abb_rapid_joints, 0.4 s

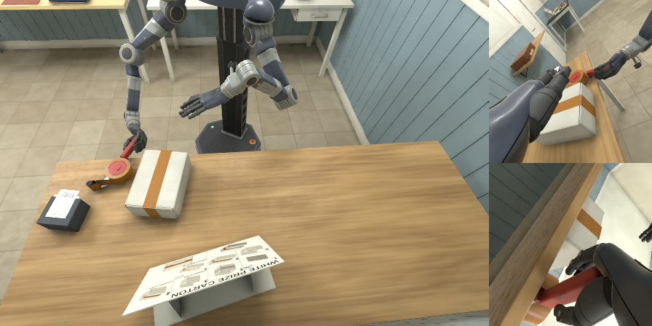R joints 38 52 -122 35 -134 -67 119, 640 -177 829, 98 18 10, -19 97 11, 47, tips 15 16 124, 21 77 126, 4 77 126, -12 78 121, -27 81 109. L joints 55 53 -51 109 75 -85 -18, 471 159 1053, 14 -17 -97, -60 77 -22, 27, tips 55 -104 74, 27 -143 97, 5 -150 106, -18 -145 98, -40 -124 84. Torso joints 590. Base. Camera 1036 551 1745, -51 -19 -84, -41 91 3
T_ROB_R: MoveAbsJ [38.4,52.2,-122.1,34.7,-134.2,-66.7,119.3], vmax, fine, tool0;
T_ROB_R: g_MoveTo 46.8;
T_ROB_R: Set_thumb [15.2,15.5,124.2];
T_ROB_R: Set_index [21.3,77.3,125.6];
T_ROB_R: Set_middle [3.6,77.4,125.6];
T_ROB_R: Set_ring [-12.0,77.8,121.2];
T_ROB_R: Set_little [-27.3,80.6,109.5];
T_ROB_L: MoveAbsJ [54.8,53.2,-51.3,109.3,75.3,-84.9,-17.6], vmax, fine, tool0;
T_ROB_L: g_MoveTo 27.4;
T_ROB_L: Set_thumb [55.3,-104.1,74.1];
T_ROB_L: Set_index [26.8,-143.0,96.8];
T_ROB_L: Set_middle [4.6,-149.9,106.5];
T_ROB_L: Set_ring [-17.8,-144.7,97.7];
T_ROB_L: Set_little [-40.4,-124.2,83.9];
Set_torso [590.4];
Set_base [0.0,0.0,0.0];

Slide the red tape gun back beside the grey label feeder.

T_ROB_R: MoveAbsJ [48.6,57.6,-125.0,52.1,-134.5,-60.1,114.9], vmax, fine, tool0;
T_ROB_R: g_MoveTo 61.5;
T_ROB_R: Set_thumb [15.2,8.5,124.2];
T_ROB_R: Set_index [21.3,85.3,125.6];
T_ROB_R: Set_middle [3.6,85.4,125.6];
T_ROB_R: Set_ring [-12.0,85.8,121.2];
T_ROB_R: Set_little [-27.3,85.6,109.5];
T_ROB_L: Set_thumb [55.4,-104.1,74.0];
T_ROB_L: Set_index [26.9,-142.5,97.6];
T_ROB_L: Set_middle [4.6,-153.2,102.2];
T_ROB_L: Set_ring [-17.8,-144.3,97.7];
T_ROB_L: Set_little [-40.4,-124.4,83.9];
